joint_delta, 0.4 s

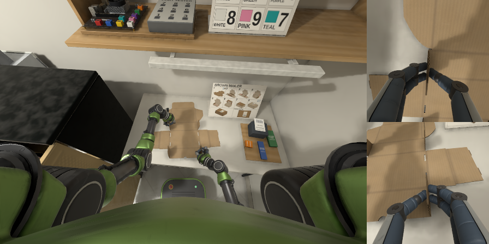R joints -5 -33 104 62 -44 41, 371 -134 61, 69 2 -72, 2 -100 -1, 0, tips 0 -7 144, 12 7 146, -12 7 146. L joints -5 18 65 40 -77 86, 594 112 60, 11 1 -99, 2 -100 0, 0, tips 0 7 145, 12 -8 146, -12 -7 146. Torso joints 761. Base. Head 0 60. Camera 100 0 950, 50 0 -87, 0 -100 0

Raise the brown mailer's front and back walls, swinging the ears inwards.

R514598535322278811500t500527482i500479489m500478487 L487347678521637393500t500473482i500523487m500523487 B500500500
